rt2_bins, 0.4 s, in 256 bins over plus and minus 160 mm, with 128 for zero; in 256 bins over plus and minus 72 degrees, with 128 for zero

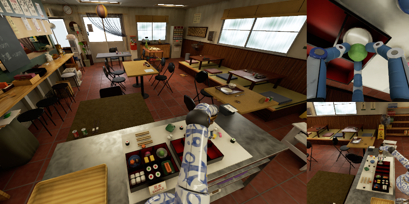R 466 -430 894, 0 0 -100, -3 -100 0, 35, tips 0 -25 146, 22 13 146, -23 13 146. Base. Camera 24 122 1598, 79 -27 -55, -32 -95 0

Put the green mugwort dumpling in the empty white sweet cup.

0 129 129 112 127 131 124 218 128 128 128 128 128 128 128 128 128 128 128 128
